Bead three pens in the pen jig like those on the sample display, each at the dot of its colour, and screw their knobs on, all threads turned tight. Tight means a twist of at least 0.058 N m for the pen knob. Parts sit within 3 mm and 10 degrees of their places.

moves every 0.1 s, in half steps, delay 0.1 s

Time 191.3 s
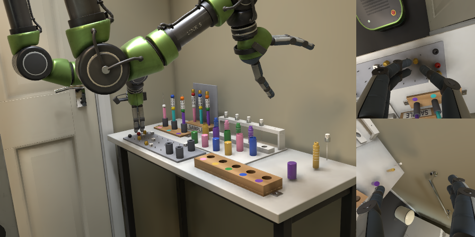C514 R567531483577558526561421495126t500425646i512574647m488574647e460518441 L456591593500600500474500597016t500517646i512484647m488484647e388519530

L497510502
L497522502
L496536505
L498540504
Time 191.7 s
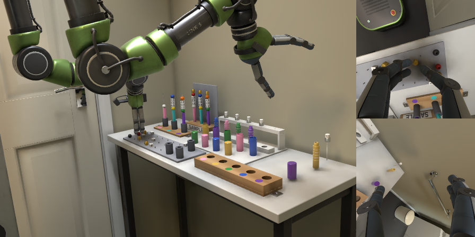C514 R567531483577558526561421495126t500425646i512574647m488574647e460519441 L455594593500600500474500597016t500517646i512484647m488484647e389519530

L497538502
L498528501
L497516499
hold
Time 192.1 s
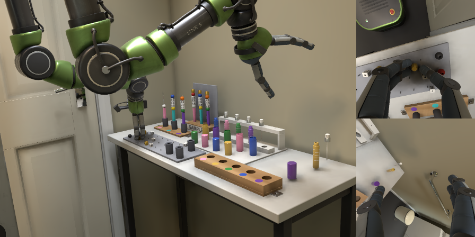C514 R567531483577558526561421495126t500425646i512574647m488574647e460518441 L455599594500600500475500597016t500517646i512484647m488484647e390519531

L499502498
hold
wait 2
Lt500495500i500506500m500506500
hold
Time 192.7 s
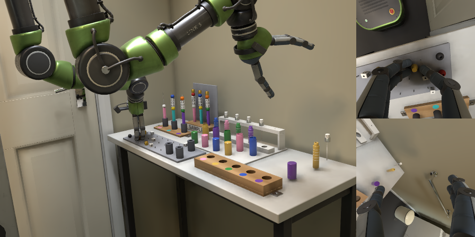C514 R567531483577558526561421495126t500425646i512574647m488574647e460518441 L455599594500600500475500597015t500516646i512484647m488484647e390519531

Lt500495500
Lt500495500i500506500m500507500
Lt500495500i500506500
Lt500500499i500506500m500502499
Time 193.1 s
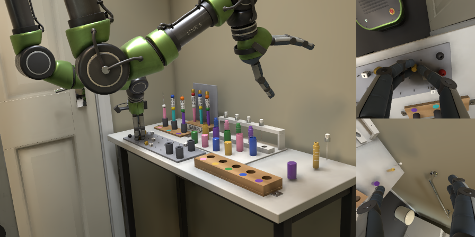C514 R567531483577558526561421495126t500425646i512574647m488574647e460518441 L455599593500600500475500597005t500511646i512491648m488488648e390519531

Lt500497498i500502498m500505497
Lt500493496i500504497m500507496
Lt500491497
Lt500492497m500505498
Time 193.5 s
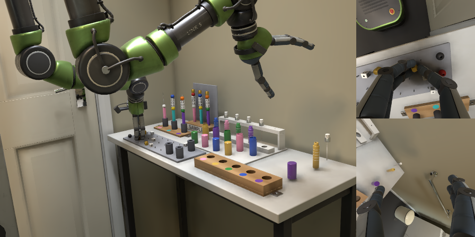C514 R567531483577558526561421495126t500425646i512574647m488574647e460519441 L455600594500600500475500597003t500511645i512492646m488490647e390519531

L497498499m500506498
L497496499t500494498
L497494499
L499492498
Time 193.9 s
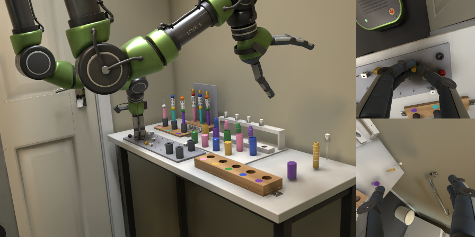C514 R567531483577558526561421495126t500425646i512574647m488574647e460519441 L455599594500600500475500597002t500510645i512492646m488489647e390519531

L499492498
hold
hold
hold
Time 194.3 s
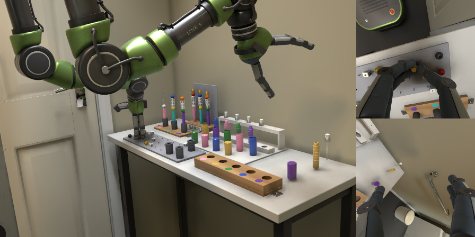C514 R567531483577558526561421495126t500425646i512574647m488574647e460519441 L455598593500600500475500597002t500510645i512492646m488489647e390519531

hold
L498478501
L498452501500496500500
L498416501499490498500
L499388498499482498500
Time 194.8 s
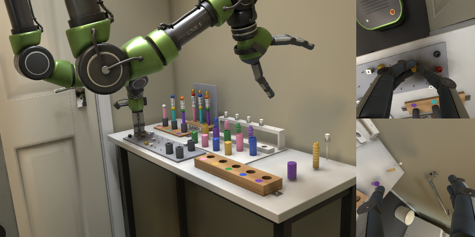C514 R567531483577558526561421495126t500425646i512574647m488574647e460519441 L455592594500600500473500596002t500510645i512492646m488489647e389519530

L500368500497474499500
L504360502497468499500
L519364518496462501500
L537376535496460501500
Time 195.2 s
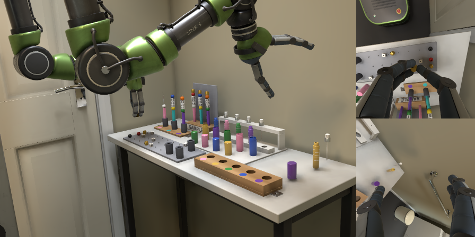C514 R567531483577558526561421495126t500425646i512574647m488574647e460518441 L456573594501600499460501592002t500510645i512492646m488489647e389519531

L565404558496458501500
L585436575496458501500
L600466587497460499500
L606484593497462499500
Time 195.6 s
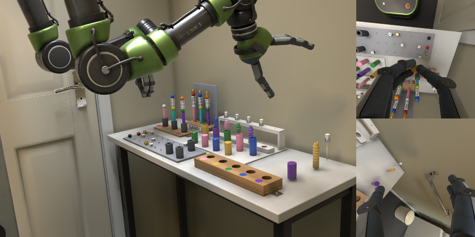C514 R567531483577558526561421495126t500425646i512574647m488574647e460519441 L468558605501600497438503578002t500510645i512492646m488489647e409514544

L605492594497464499500
L599496588497468499500
L578496571500476500500
L555496550500484500500
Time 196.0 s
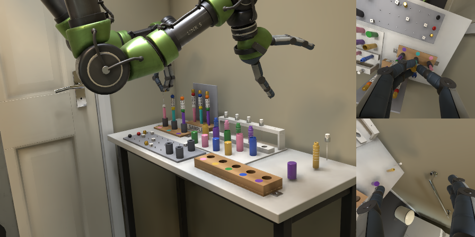C514 R567531483577558526561421495126t500425646i512574647m488574647e460519441 L484558618502600495425504566002t500510645i512492646m488489647e424505556

L531498530
L517498515
L507498507502498499500
hold
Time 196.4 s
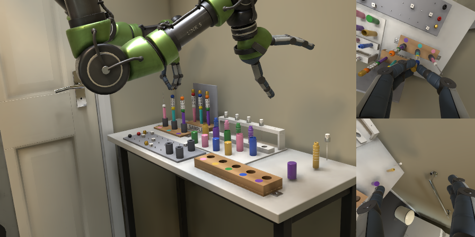C514 R567531483577558526561421495126t500425646i512574647m488574647e460519441 L490558624502600495422504562002t500510645i512492646m488489647e433496564

hold
hold
hold
L494508502
L491516504
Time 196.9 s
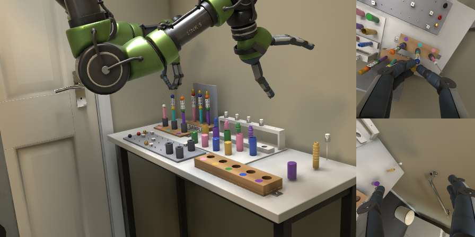C514 R567531483577558526561421495126t500425646i512574647m488574647e460519441 L490558624502600496422504562002t500510645i512492646m488489647e433496564

L491520504
L491518504
L492514503
L494510502499502498500
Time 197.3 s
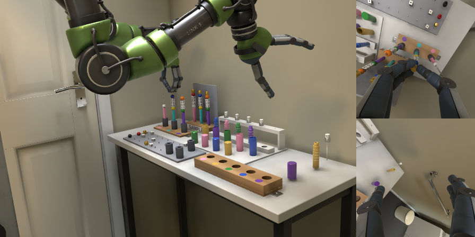C514 R567531483577558526561421495126t500425646i512574647m488574647e460519441 L489561625502600496422504562002t500510645i512492646m488489647e433496564

L496506501500520500500
L498502501500542500500
L500498500500572500500
L500498500500594500500
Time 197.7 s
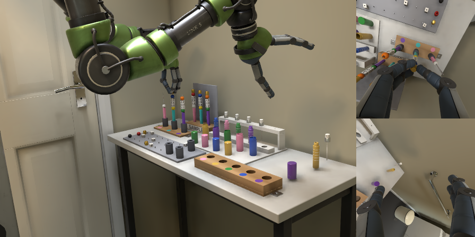C514 R567531483577558526561421495126t500425646i512574647m488574647e460519441 L489562626501600495430504572002t500510645i512492646m488489647e432497564

L503498501502610499500
L503498501502616499500
L503498501502618499500
L502498499502620499500
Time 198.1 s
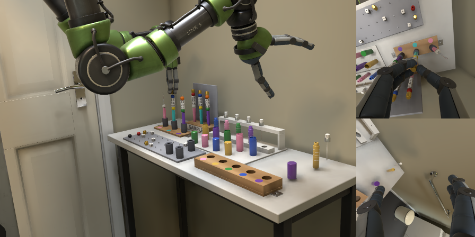C514 R567531483577558526561421495126t500425646i512574647m488574647e460519441 L489562626498600495492505600002t500510645i512492646m488489647e423505558

L502498499502620499500
L502498499502614499500
L501498502502582499500
hold
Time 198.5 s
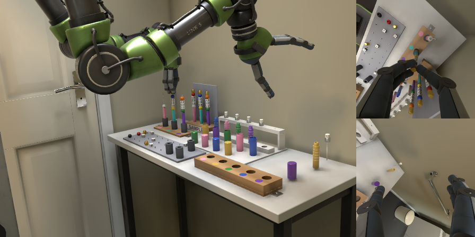C514 R567531483577558526561421495126t500425646i512574647m488574647e460519441 L490562625496600497552505585002t500510645i512492646m488489647e417508556

L498498501
hold
hold
hold
hold
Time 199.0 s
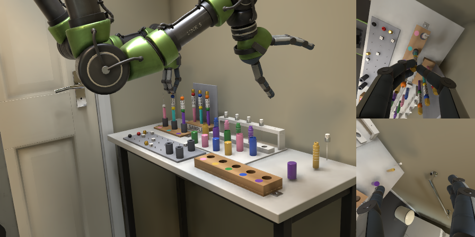C514 R567531483577558526561421495126t500425646i512574647m488574647e460519441 L490562626496600498558504582002t500510645i512492646m488489647e417508556

hold
L498498497
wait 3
L496500498502482496500t500495498i500503499m500505498
L496502498504458492500t500498500i500501500m500502500
L493504497506418494500t500501500i500499500m500499500
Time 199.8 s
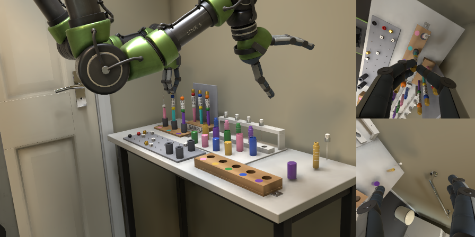C514 R567531483577558526561421495126t500425646i512574647m488574647e460519441 L490562626498600498551503586002t500510645i512492646m488489647e416509555

L493504497505386497500t500502500i500498500m500498500
L493504497503364498500t500503500i500496500m500497500
L496502501503354501500t500504500i500495500m500497500
L496498501503352501500m500497500
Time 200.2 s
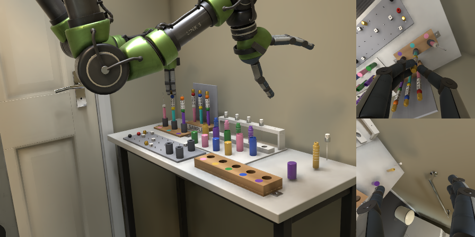C514 R567531483577558526561421495126t500425646i512574647m488574647e460519441 L489563625500600499485501599009t500513646i512489646m488486647e422506556

L496496501501350502500i500497500m500499499
L496496498501350502500
L496496498501350502500
L495496496501350502500i500499500
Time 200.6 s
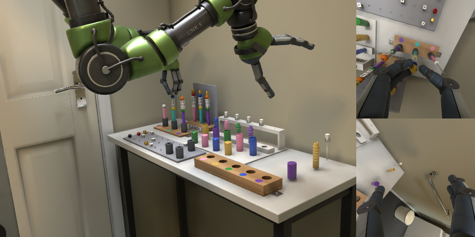C514 R567531483577558526561421495126t500425646i512574647m488574647e460519441 L489563625501600500416501555013t500515646i512486646m488485646e434495564

L495496496499358503500
L493494497499398503500
L493494497499444503500
hold
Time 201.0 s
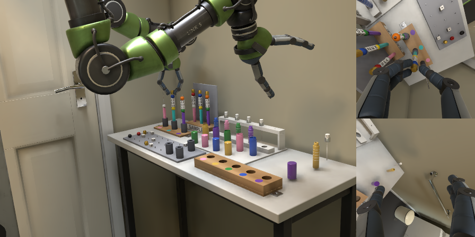C514 R567531483577558526561421495126t500425646i512574647m488574647e460519441 L489563625500600500400500494013t500515646i512486646m488485646e441483573

hold
hold
hold
hold
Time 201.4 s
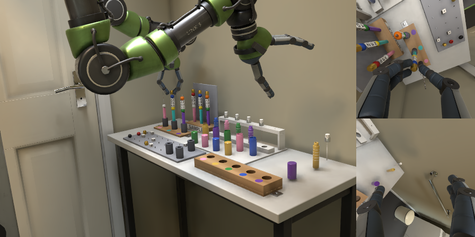C514 R567531483577558526561421495126t500425646i512574647m488574647e460519441 L488563624499600500400499492013t500515646i512486646m488485646e441483574

hold
L498498497t500495500i500504500m500504500
L497498495500504500500
L497498495500506500500t500495500i500505500m500504500
L497498495500510500500t500499500i500500501m500505500
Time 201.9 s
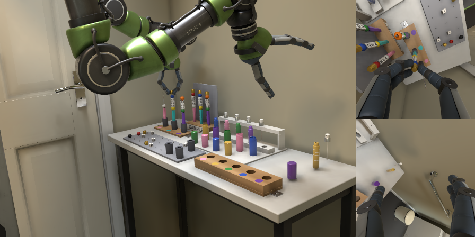C514 R567531483577558526561421495126t500425646i512574647m488574647e460519441 L488563624499600500400499493006t500512646i512488647m488488646e441483573

L497498499501532497500i500499500
L498498501501558497500i500500499m500505500
L499498503500592500500m500505500
L499498503500616500500t500496499i500504499m500501499
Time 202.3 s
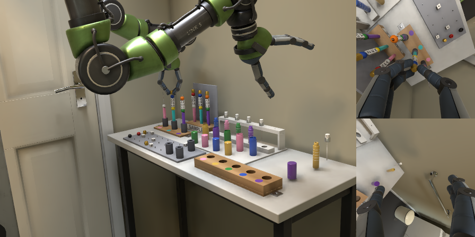C514 R567531483577558526561421495126t500425646i512574647m488574647e460519441 L489563625501600500401501513005t500512646i512487647m488492647e440486571

L499498503501632502500t500493497i500506498m500502498
L498498501502640499500t500490496i500508498m500504498
L498498501503642501500i500508497m500504498
L498498501502642499500t500493497
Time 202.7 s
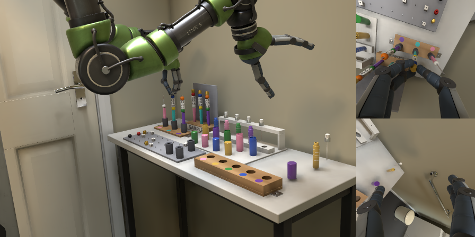C514 R567531483577558526561421495126t500425646i512574647m488574647e460519441 L489563625500600499443501582000t500509645i512488647m488494646e429500560

L500498500503642501500t500493497i500509497m500504498
L500498500502642499500
L500498500502642499500m500503499
L500496500502634499500
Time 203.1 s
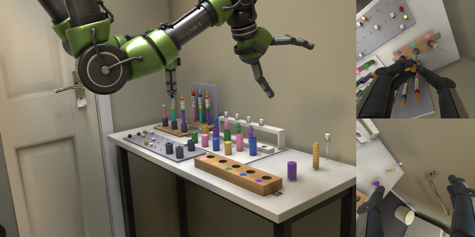C514 R567531483577558526561421495126t500425646i512574647m488574647e460519441 L490563625499600499519502598000t500509645i512489647m488495645e419508555

L500496500503596498500
hold
Lt500494497i500507497m500502499
Lt500496499m500501500
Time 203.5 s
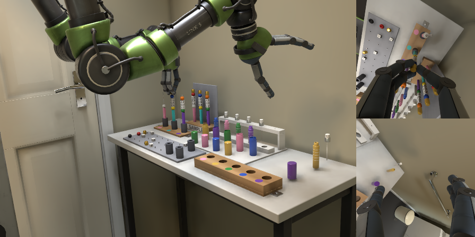C514 R567531483577558526561421495126t500425646i512574647m488574647e460519441 L490563625500600500557500582000t500509645i512489647m488495645e414510554

L499498498500502500500t500496498
hold
Lt500495498i500506498m500501500
hold
L497498499500490500500t500497499i500503499
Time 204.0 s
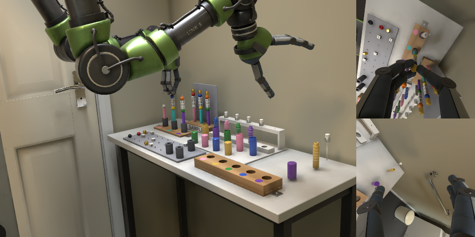C514 R567531483577558526561421495126t500425646i512574647m488574647e460519441 L490563625500600500558500582001t500510645i512489646m488495646e414510554

L496498501500470500500t500500499i500501500m500500499
L494500499500438500500t500502500i500499500m500498500
L494500499500402500500t500503500i500497500m500497500
L494498499500374500500t500504500i500496499m500495500
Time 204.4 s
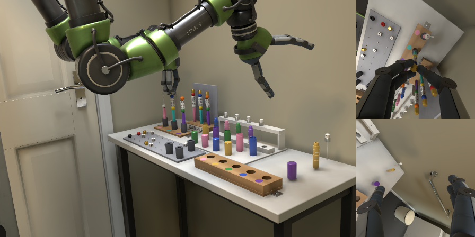C514 R567531483577558526561421495126t500425646i512574647m488574647e460519441 L489563625500600500540501591003t500511645i512488647m488494646e416509554

L496498501500358500500i500496500m500496500
L496496501503352501500i500497500m500497500
L497496499503352501500i500501500m500496501
L496496498501352502500i500501500m500496501
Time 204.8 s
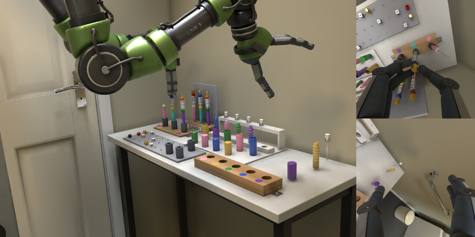C514 R567531483577558526561421495126t500425646i512574647m488574647e460519441 L489563625500600499475501597010t500515645i512484646m488490646e424505557

L496496498501350502500
L495496496501350502500t500501500
L495496496501350502500
L492496496499376503500m500499500
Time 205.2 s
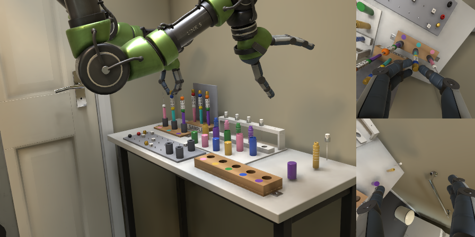C514 R567531483577558526561421495126t500425646i512574647m488574647e460519441 L489563625501600500407501536012t500515645i512485646m488487646e438490568

L493496497499422503500
L493496497498464501500
hold
hold
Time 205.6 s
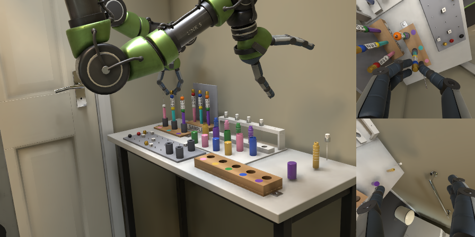C514 R567531483577558526561421495126t500425646i512574647m488574647e460519441 L488563624500600500400500492013t500516645i512485646m488486646e441483573

hold
L498498497500502500500t500497500i500504500m500504500
L497498495500504500500t500496500m500505500
L497498495500506500500t500496500i500505500
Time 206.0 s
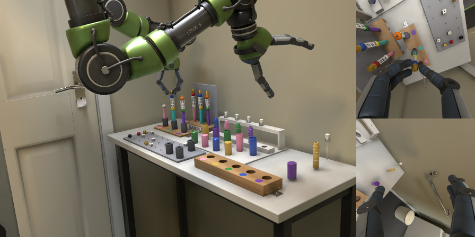C514 R567531483577558526561421495126t500425646i512574647m488574647e460519441 L488563624500600500400500492011t500515645i512487646m488487647e441483573

L498498497500510500500t500496500i500505500m500505500
L498496501502532499500t500501500i500499500m500505500
L499498503502558499500t500501500i500499500m500505500
L499498503500592500500t500498499i500503499m500501499
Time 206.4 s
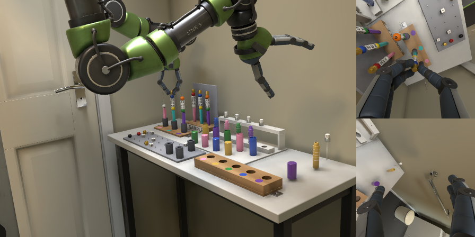C514 R567531483577558526561421495126t500425646i512574647m488574647e460519441 L488563624500600500400500498005t500512646i512489647m488492647e440484572

L499498503500618500500t500493497i500506498m500501498
L498498501500634500500t500492497i500507498m500503498
L498498501502640499500t500494498i500505498
L498498501503640501500t500495498i500506498
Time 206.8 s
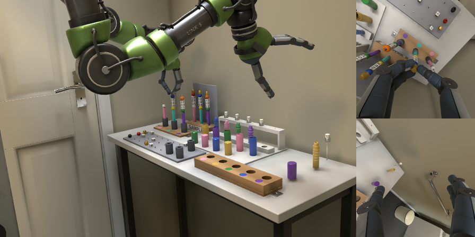C514 R567531483577558526561421495126t500425646i512574647m488574647e460519441 L489563625501600499421501562002t500511644i512490647m488494646e432498562

L498498501503640501500t500494498
L499498498503642501500t500493497i500507497m500503498
L499498498502642499500m500504498
L499498498502642499500
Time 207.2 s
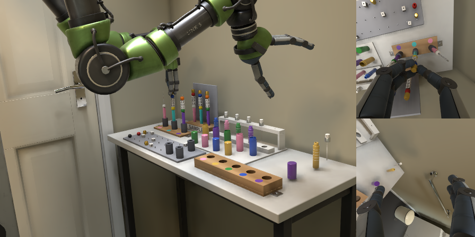C514 R567531483577558526561421495126t500425646i512574647m488574647e460519441 L489563625500600499489501599001t500510644i512490646m488494645e421507555

L500496500502634499500
L500496500503596498500
L498496501503554498500
Lt500495498i500506498m500502499
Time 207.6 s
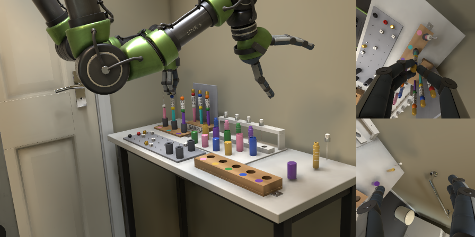C514 R567531483577558526561421495126t500425646i512574647m488574647e460519441 L490563625499600500554500584001t500510644i512490646m488494645e414510554

L497498499t500496499i500505499m500501500
hold
Li500505498
L497500499499490498500t500498499i500503499
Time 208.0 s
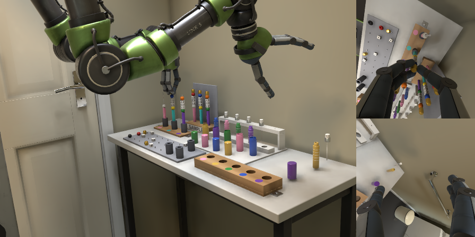C514 R567531483577558526561421495126t500425646i512574647m488574647e460519441 L490563625500600501558500581001t500510645i512490647m488494646e414510554

L497500499499470498500t500500499i500500499m500500499
L497500499498438501500t500501500i500498500m500499500
L497498499498402501500t500503500i500497500m500497500
L496498501500374500500i500497500m500497500
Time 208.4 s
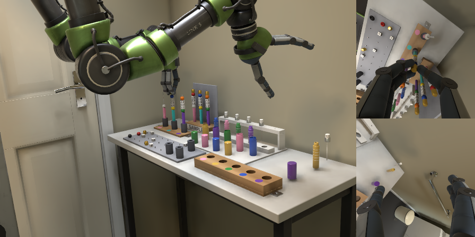C514 R567531483577558526561421495126t500425646i512574647m488574647e460519441 L489563625500600499541501591004t500512645i512488647m488493646e416509554

L496498501501358502500
L496498501503352501500m500498500
L497496499503350501500i500499500m500497500
L496496498501350502500t500501500m500496501
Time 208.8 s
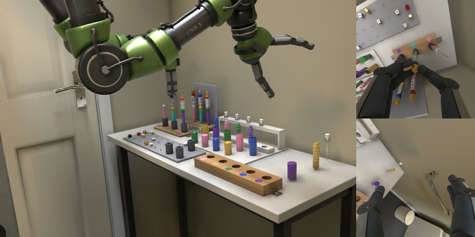C514 R567531483577558526561421495126t500425646i512574647m488574647e460519441 L489563625500600499465501594009t500514645i512486647m488490646e426503558

L496496498501352502500
L495496496499352503500m500497501
L495496496499352503500t500501501
L493494497499376503500
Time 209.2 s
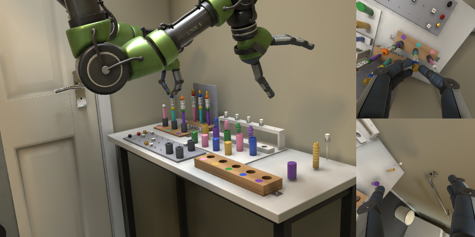C514 R567531483577558526561421495126t500425646i512574647m488574647e460519441 L489563625501600500407501537012t500515645i512486647m488487646e438490568

L493494497499420503500
hold
L495496496500488500500
hold
